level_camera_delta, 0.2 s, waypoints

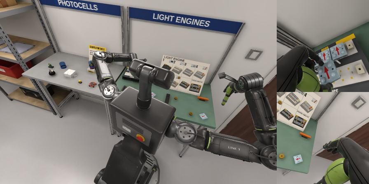R 523 523 515, -1 100 1, 54 0 84, 96, tips 15 -12 123, 21 106 124, 4 106 125, -13 107 122, -28 104 102. L 5 765 1079, 0 100 -1, -2 -1 -100, 29, tips 15 -17 124, 15 -77 125, 6 -45 63, -10 -42 56, -22 -41 51. Base. Camera 870, 4 70 71, 100 -5 0

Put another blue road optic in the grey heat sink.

R500500500500500500500 L447502512500518500485t501489498i502511499m500500500r500499499l500499500 B500500500
